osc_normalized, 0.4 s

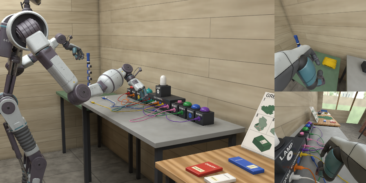R 775 -289 80, 43 -11 -90, -24 -97 0, 8, tips 24 38 133, 26 78 135, 8 54 92. L 594 554 302, 30 -36 -88, -76 -64 0, 10, tips 24 -37 133, 26 -80 135, 9 -54 93. Base. Camera -360 -2345 553, 45 87 -17, 89 -46 -1

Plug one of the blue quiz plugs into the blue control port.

[-0.095, 0.193, -0.112, 0.115, 0.123, -0.398, 0.90, 0.000, 0.003, 0.001, 0.002, -0.008, -0.001, 0.000, -0.001, -0.007, 0.000, 0.000, 0.000, 0.000, 0.000, 0.000, 0.84, 0.000, 0.000, 0.000, 0.000, 0.000, 0.000, 0.000, 0.000, 0.000, 0.000, 0.000, 0.000]
